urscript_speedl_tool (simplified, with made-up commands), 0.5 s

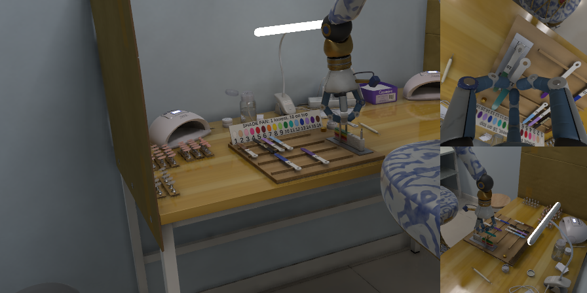R 298 393 1247, 9 100 4, -93 9 -36, 12, tips 0 -16 134, 11 7 132, -10 7 132. Base. Camera 477, -2 33 94, 100 8 0

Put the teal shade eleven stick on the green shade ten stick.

speedl(in_tool([0.011, -0.007, 0.001, 0.02, 0.00, 0.00]), a=5)
rq_move(239)
set_thumb([0.000, 0.000, 0.000])
set_index([0.000, 0.000, 0.000])
set_middle([0.000, 0.000, 0.000])
set_base([0.000, 0.000, 0.000])
